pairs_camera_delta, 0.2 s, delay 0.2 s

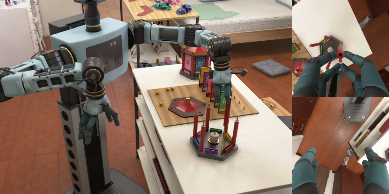R -157 109 1117, 1 86 52, 68 -39 63, 112, tips 19 -66 131, 19 66 131, -19 66 131, -19 -66 131. L 306 7 1294, 16 87 47, -31 49 -81, 11, tips 18 13 130, 19 -13 130, -19 -5 131, -19 5 130. Base. Camera 979, -1 -86 -51

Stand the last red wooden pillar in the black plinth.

R: position x=+0 y=+0 z=+0 rotation rx=-0.1 ry=+0.0 rz=+0.0 | L: position x=+1 y=+6 z=+4 grip=-11 thumb thumb_x=+0 thumb_y=-13 thumb_z=-6 index index_x=+0 index_y=+21 index_z=-11 middle middle_x=+0 middle_y=+22 middle_z=-13 ring ring_x=+0 ring_y=-22 ring_z=-13 | base forward=+0 left=+0 turn_left=+0.0
